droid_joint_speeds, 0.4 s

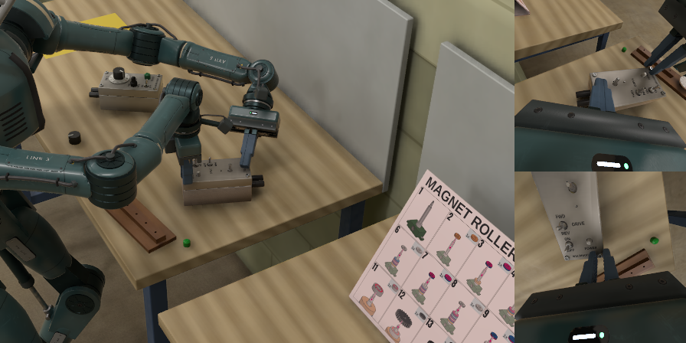R joints 87 5 -91 83 -92 88 58, 441 51 81, 0 0 -100, 33 -94 0, 13. L joints 64 31 -61 58 -60 79 -83, 562 111 82, -11 -83 -54, -99 14 -1, 0. Torso joints 399. Base. Camera 687 -1362 1247, -5 78 -63, 100 8 2

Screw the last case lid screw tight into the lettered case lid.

[0.01, 0.00, -0.01, -0.01, 0.03, -0.01, -2.09, 0.89, 0.00, 0.00, 0.00, 0.00, 0.00, 0.00, 0.00, 1.00, 0.000, 0.000, 0.000, 0.000]
